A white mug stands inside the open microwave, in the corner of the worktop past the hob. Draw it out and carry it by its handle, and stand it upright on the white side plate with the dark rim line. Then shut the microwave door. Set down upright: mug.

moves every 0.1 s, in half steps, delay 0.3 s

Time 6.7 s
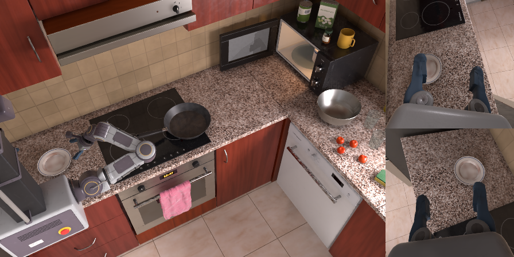C551 R340828488424565498471469590072e434804464 L283817470570565530510534406072e263751408

hold
B501497497
B503490491
B506480482
B509469472
B512459464
B514451457
B515445451
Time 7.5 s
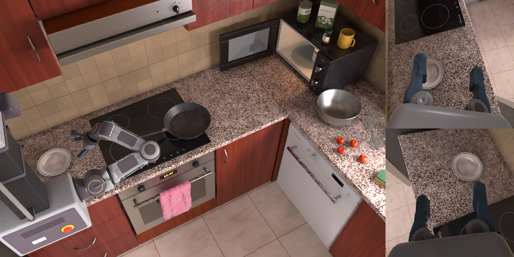C551 R347828491424565501474469592072e439804464 L290817475571565528506534406072e266751412

B515440446
B516437443
B517435442
B517435442
B516437444
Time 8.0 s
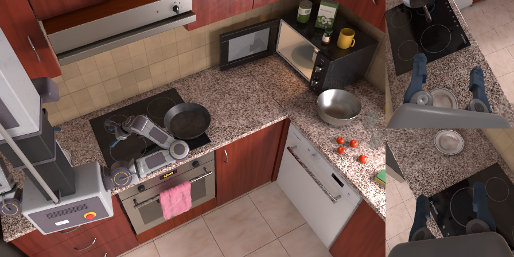C551 R387828506425565514491469595072e470804463 L329817500575565515489534406072e292751441

B515441447
B514446452
B513453458
B511461465
B509470473
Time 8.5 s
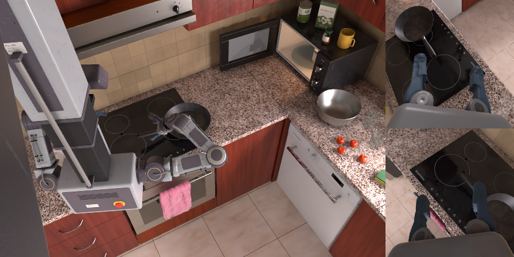C551 R437828514430565530511469594072e510804454 L379817521576565499470534411072e330751470

B506480482
B503491491
B503496494
B509493490
B517485480
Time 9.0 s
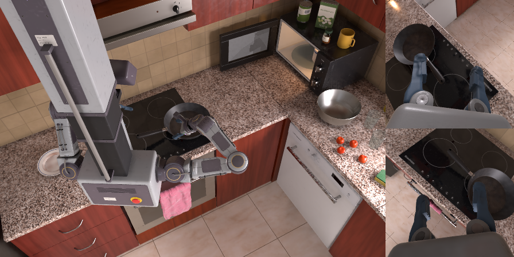C551 R463828513433565537521469593072e531804446 L405817527576565491461534414072e355751483

B526477470
B533471462
B538465455
B543460449
B546456444
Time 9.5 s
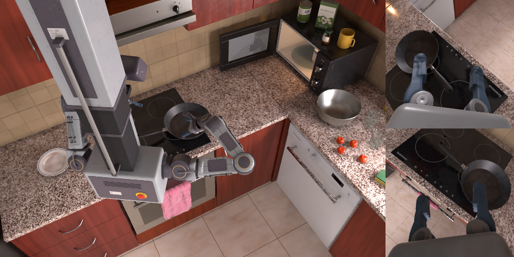C551 R475828517436565542528469591072e538804445 L419817534575565485455534417072e365751493

B548454441
B549454440
B548455441
B546456444
B543459448
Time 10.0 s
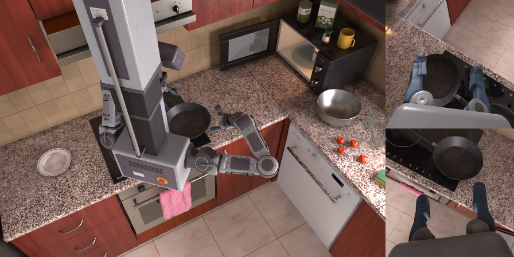C551 R516828523446565554545469583072e561804440 L464817552570565471439534428072e401751521

B539464453
B534470460
B527476468
B519482476
B511489486
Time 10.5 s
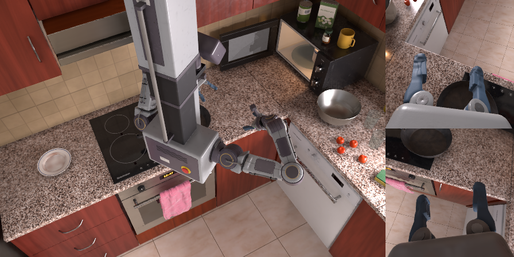C551 R556828521457565563561469573072e585804430 L511817559563565457426534442072e444751542

B506496494
B508500494
B517500486
B528497475
B539495466
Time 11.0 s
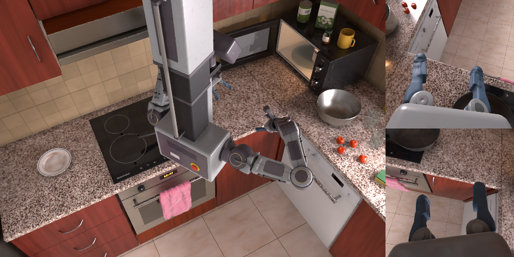C551 R568828519461565566565469569072e593804425 L525817560560565453422534447072e461751548

B548494459
B556493452
B561492447
B565491444
B566491442
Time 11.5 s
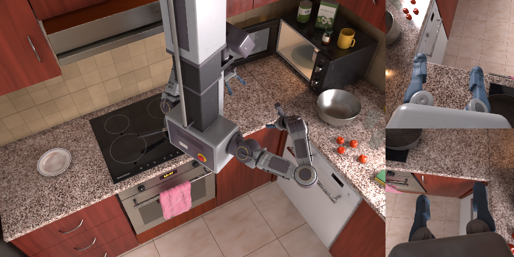C551 R585828523469565570573469561072e598804427 L547817569554565447417534456072e478751562

B566491442
B565491444
B561492447
B556493451
B548494458
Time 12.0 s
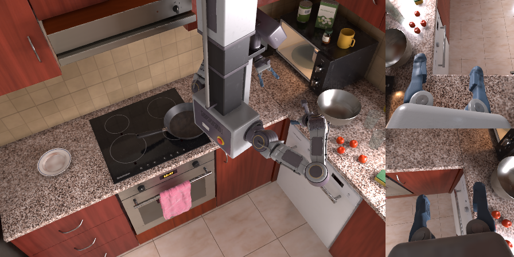C551 R617828526485565575584469544072e609804429 L590817578542565436409534475072e521751586

B540495465
B530497473
B520498482
B509499492
hold
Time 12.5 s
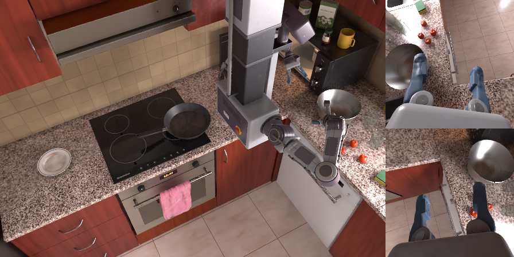C551 R642828523497565576590469530072e618804429 L623817579531565430406534490072e559751599

hold
hold
hold
L500504508499494498500
L498510520495488494500
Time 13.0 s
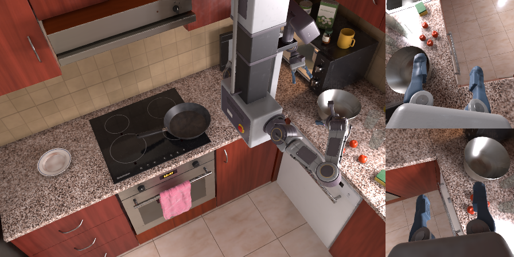C551 R645828522499565576591469528072e620804428 L627817579530565430406534492072e566751600

L500518535492478491500
L500524548489470488500
L499528558487464488500
L498530562488460486500
L497532564488458486500
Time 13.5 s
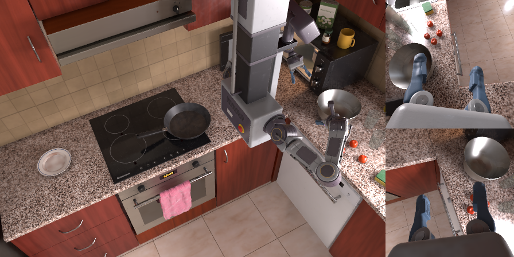C551 R645828522499565576591469528072e620804428 L627819583538561431409537483072e565751601

L497532564486458485500
L497532566486458485500
L497532566486460485500
L496532568488460486500
L496532568488458486500
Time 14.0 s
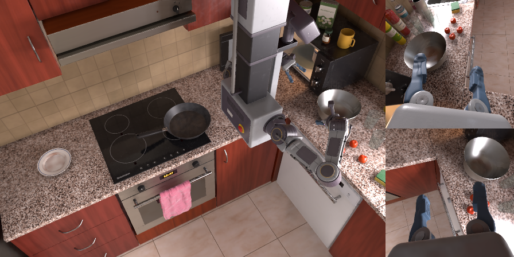C551 R645828522499565576591469528072e620804428 L627826596563549440423543453072e562753610

L496532568486458485500
L497532566486458483500e493550563
L496532568486458483500
L496532568486458485500
L493532569486458485500e462566568
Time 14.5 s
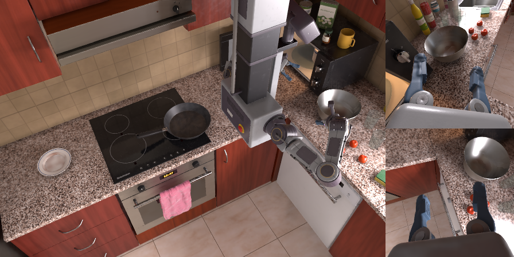C551 R645828522499565576591469528072e620804428 L626833611584535458446544428072e560760624

L493532569486458485500e455572566
L494532567486460485500e457576560
L494532567486460485500e456582554
L494532567486460483500e451586550
L492532569486458483500e445594544
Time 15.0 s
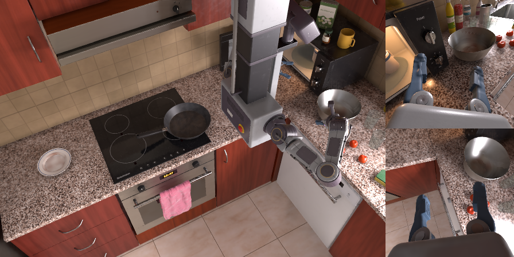C551 R645828522499565576591469528072e620804428 L625839625596521484476540411072e554774638

L491532570486458485500e441594534
L491532570486458485500e451592525
L491532570486458485500e459590517
L490532568486458485500e474586511
Re500500500 L490532568486458483500e491578503
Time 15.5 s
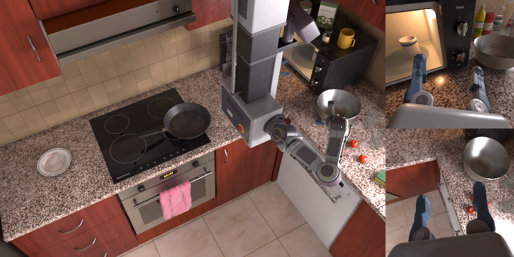C551 R645828522499565576591469528072e620804428 L623847640599509512509531405072e544793648

L489532570486458483500e502572499
L490532568486458483500e514566496
L490532568486458485500e519560493
L490532566486458485500e526554491
L493532565486460485500e524554489
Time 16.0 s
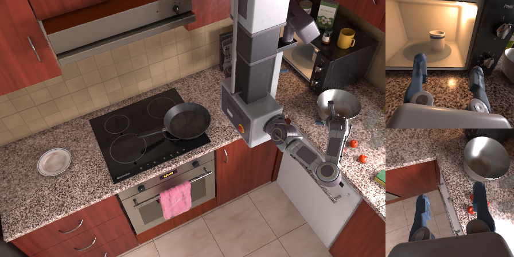C551 R645828522499565576591469528072e620804428 L621854655591501541540519410072e539810650

L493528556488464486500e521550487
L494526548490468486500e516544488
L494518534493478489500e511532491
L498512520494486494500e506522494
hold
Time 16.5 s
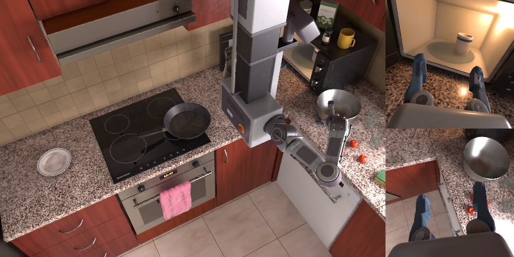C551 R645828522499565576591469528072e620804428 L618860669575497566566505425072e543822648

hold
hold
hold
B504500498
B515502492
B531504483
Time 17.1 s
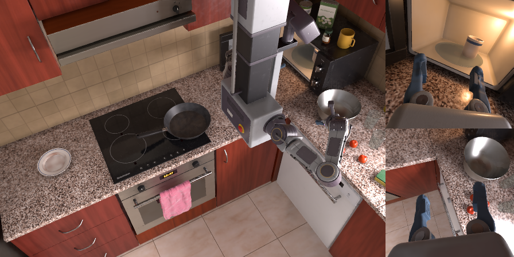C551 R645828522499565576591469528072e620804428 L618862673569497572572500431072e544826647

B545505475
B553505471
B553505472
B547504475
B535503481
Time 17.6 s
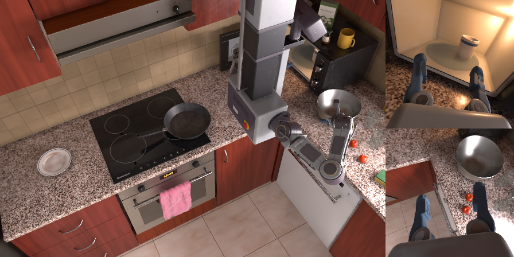C551 R654828524502565576592469524072e625804432 L634863676572497569569500428072e559826654

B519502489
L494502498500500500500
hold
L498502499
hold
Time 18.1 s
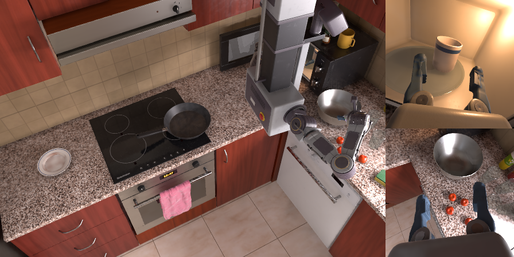C551 R673827527509565576594469516072e636804437 L666862680578497563563500422072e588826663

hold
hold
L503502505499506502500
L509504513499512504500
L512506522498520508500
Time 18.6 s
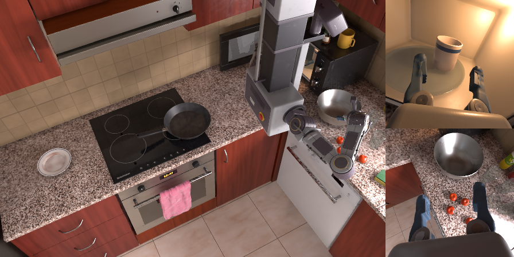C551 R672828527508565576594469516072e636804437 L664862680578496563563500422072e588826663

L516512528496526511500
L517514532496530513500
L517516534496534513500
L517516534495534515500
L517518534495534515500
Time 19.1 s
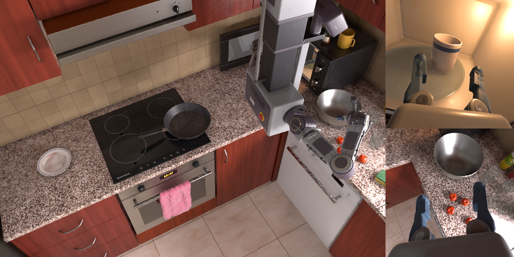C551 R672828527508565576594469516072e636804437 L667864684585501553553502415072e584823665

L518516537495534515500
L518516537495534515500
L516516536495534515500
L517516534496534513500
L517514534496534513500
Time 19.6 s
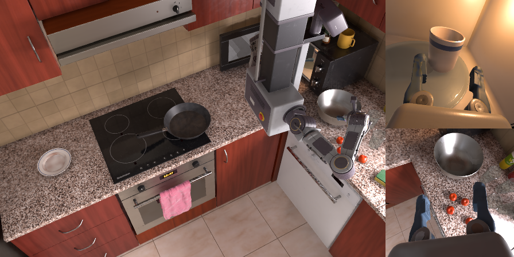C551 R672828527509565576594469516072e636804437 L671867691595511530530503405072e580818666

L517514534496532513500
L516512530496530513500
L515510526496526511500
L511508518498518508500
L502508513498510506500
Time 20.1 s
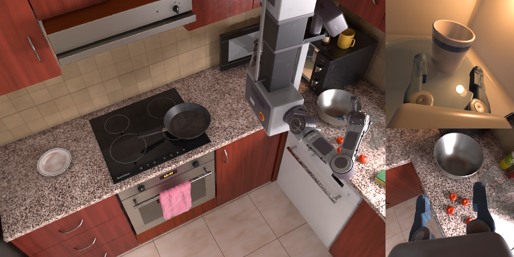C551 R672828527509565576594469516072e636804437 L675870699598521505505502400072e586821665

hold
hold
hold
hold
L516506495
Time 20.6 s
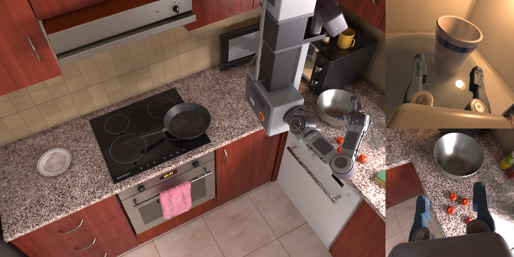C551 R672828527509565576594469516072e636804437 L676872702596526494494500400072e594833659

L528512490
L538516486
L537516488502500501500
L535512494
L531510495
L528508498
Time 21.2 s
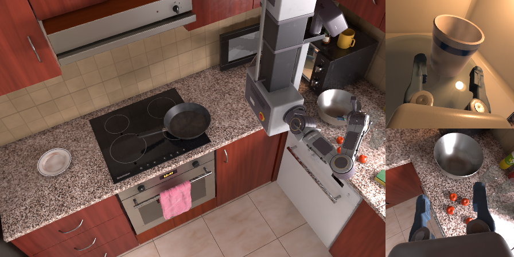C551 R672828527509565576594469516072e636804437 L680873701596526494494500400072e597836657

L523506499500500500500
L517504499
hold
hold
L500500500500500500490
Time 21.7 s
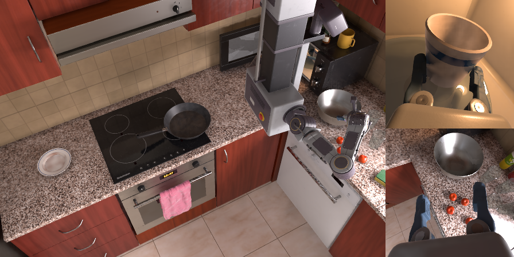C551 R672828527509565576594469516072e636804437 L686875700596526494494501400072e604838652

hold
hold
hold
hold
hold
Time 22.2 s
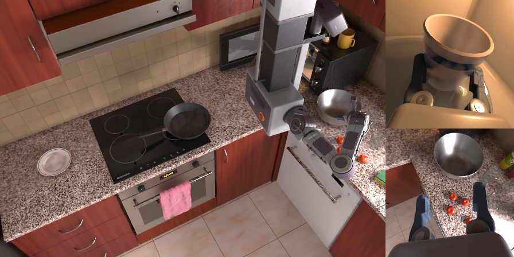C551 R672828527509565576594469516072e636804437 L687876700596526494493501400070e605837651

hold
L503500503501494502490e486498510
L504498501502488501500e470492522
L503498497500480500500
L498500493499474498500
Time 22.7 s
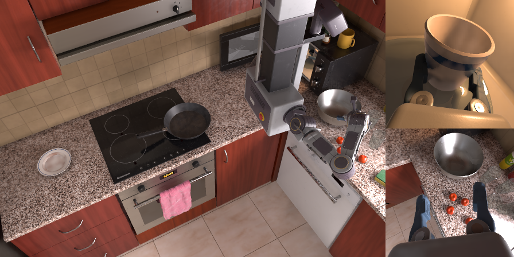C551 R672828527508565576594469516072e636804437 L687876700596526494493501400068e605837651

L493502496497468497500
L492502498499466498500
L494502498500466500500
L497502495499466502500
L499502496499466502500e497474510
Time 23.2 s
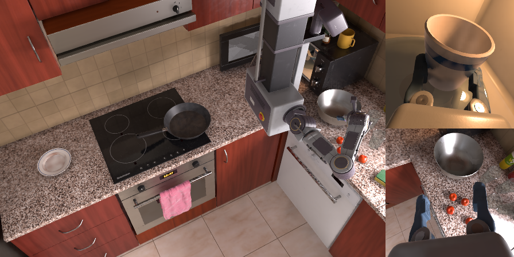C551 R672828527508565576594469516072e636804437 L688876699596525511512501401068e597831659

L499502496499466502500
L500502494500466500500
L502502494500466500500
L502502494500466500500
L504502495500466500500
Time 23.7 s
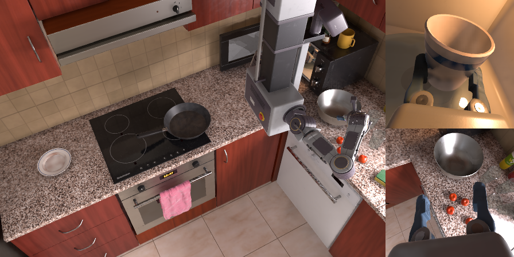C551 R672828527508565576594469516072e636804437 L687876699590526536537501407068e594825662

L503502497500466500500
L503502497498466499500
L503502497498470499500
L503502497498474499500
L503502497498482499500
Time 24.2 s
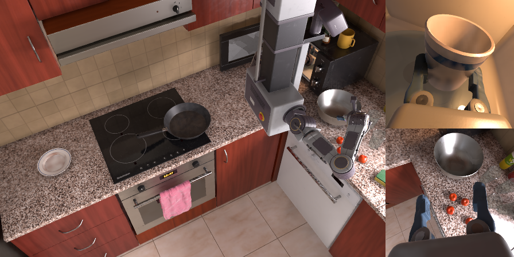C551 R672828527509565576594469516072e636804437 L688876698577525558560501420068e596824661

L503502497500488500500
hold
hold
hold
L501502498498500499510
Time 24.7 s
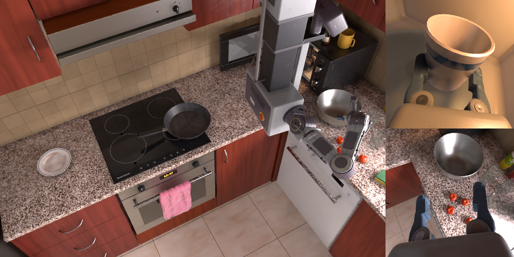C551 R672828527509565576594469516072e636804437 L688876698567525570572501431068e600825660

L499502496
L486498483
L471494470498504499500
L459488471498514499500
L453488475498526499500
L453490482500534500500
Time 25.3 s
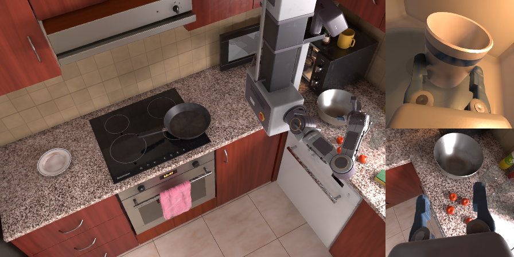C551 R672828527509565576594469516072e636804437 L687876696567526570572500431072e599825660

L458490487500538500500
L468492496500540500500
L477494506501540498500
L485498514501540498500
L492500519501540498500
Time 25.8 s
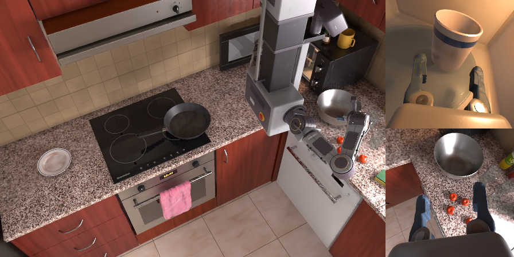C551 R672828527508565576594469516072e636804437 L677874691579527555557500418072e588820665

L497500522500540500500
L499502523500540500500
L501502523500540500500
L502502521500538500500
L503500518500534500500
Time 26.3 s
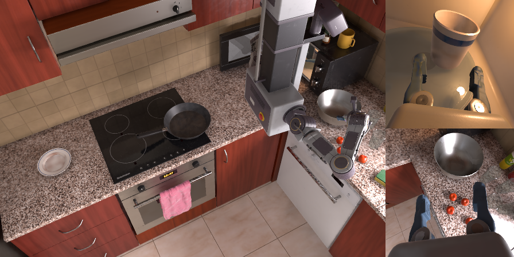C551 R672828527508565576594469516072e636804437 L675873695592526529531500405072e581819666

L502500513500528500500
L501500509500520500500
L500502506500512500500
hold
hold
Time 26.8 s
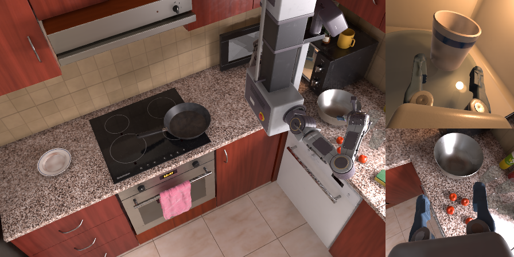C551 R672828527509565576594469516072e636804437 L675873699596526505505500400072e586823665

hold
hold
L514500502500506500500
L526502504500512500500
L541504502502516501500
L545506503504516501500
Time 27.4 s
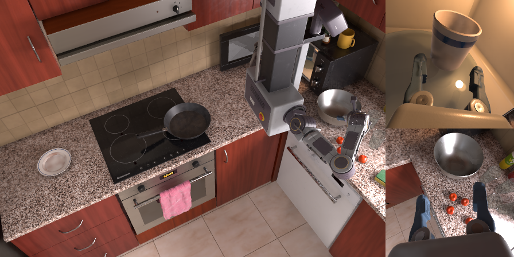C551 R672828527508565576594469516072e636804437 L675874699597526501501499400072e587825664

L537512503502510501500
L527514502498504499500
L522512503498500499500
L524506497e540484485
L519502493500502500500e530482490
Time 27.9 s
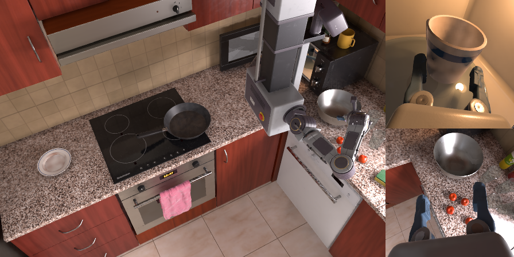C551 R672828527509565576594469516072e636804437 L684875700596526492491501400072e600837654

hold
hold
L502500501499500502490
hold
hold
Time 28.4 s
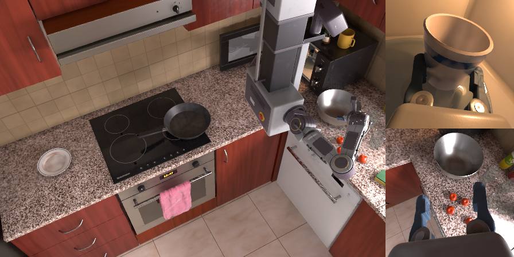C551 R672828527508565576594469516072e636804437 L687876699596525491490500400072e607835651

hold
hold
hold
L500502500500500500490
L502506501500494500500e466502521
